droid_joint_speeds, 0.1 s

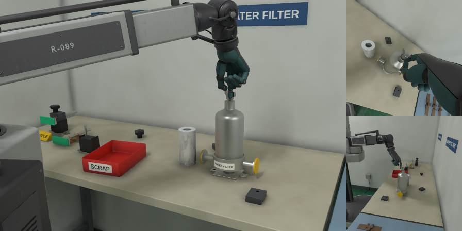R joints 54 98 143 8 -80 -23, 457 -511 1080, -26 16 -95, 82 -49 -30, 0, tips 33 78 95, 29 110 115, 5 29 74, -8 26 69, -19 29 64. Torso joints 714. Camera -539 -494 1286, 96 13 -26, 12 -99 -3

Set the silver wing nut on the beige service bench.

[0.01, 0.00, 0.042, 0.00, 0.00, -0.01, 1.00, 0.000, 0.000, 0.000, 0.000, 0.000, 0.000, 0.000, 0.000, 0.000, 0.000, 0.000, 0.000, 0.000, 0.000, 0.000, 0.000]
